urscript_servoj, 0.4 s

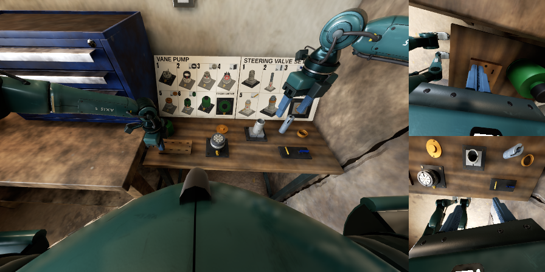R joints 118 61 -112 107 -76 89 -148, 430 -295 244, -1 1 -100, 21 -98 -1, 70. L joints 96 33 -125 97 -88 58 -33, 455 168 36, 0 0 -100, 100 -9 0, 3. Torso joints 427. Base. Head -3 51. Camera 105 -4 530, 63 -3 -77, -5 -100 0
servoj([2.0574, 1.0617, -1.9539, 1.8745, -1.3235, 1.5461, -2.5892]) # right
rq_move(93) # right
servoj([1.6834, 0.5772, -2.1806, 1.6968, -1.5335, 1.0182, -0.5828]) # left
rq_move(249) # left
set_torso([0.427])
set_base([0.000, 0.000, 0.0000])
set_head([-0.0459, 0.8867])

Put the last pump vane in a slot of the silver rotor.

servoj([2.0574, 1.0625, -1.9539, 1.8751, -1.3237, 1.5461, -2.5893]) # right
servoj([1.7005, 0.5783, -2.1719, 1.7053, -1.5203, 1.0348, -0.5563]) # left
rq_move(255) # left
